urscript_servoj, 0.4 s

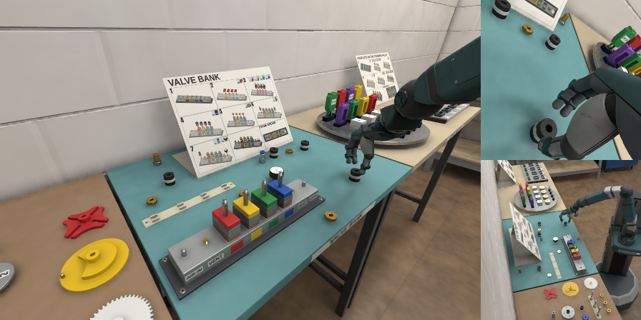R joints 101 11 115 17 0, -23 -519 49, -1 -1 -100, -18 -98 1, 42, tips 15 18 124, 24 76 125, 7 75 126. Torso joints 472. Base. Camera 399 -56 360, -17 -86 -47, -98 21 -2
servoj([1.7582, 0.1898, 2.0017, 0.2963, -0.0068])
rq_move(144)
set_thumb([0.015, 0.018, 0.124])
set_index([0.024, 0.076, 0.125])
set_middle([0.007, 0.075, 0.126])
set_torso([0.472])
set_base([0.000, 0.000, 0.0000])

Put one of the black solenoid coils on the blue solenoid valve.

servoj([1.7624, 0.2233, 2.0280, 0.2363, -0.0101])
rq_move(142)
set_middle([0.006, 0.075, 0.126])
set_base([0.000, 0.000, -0.0002])
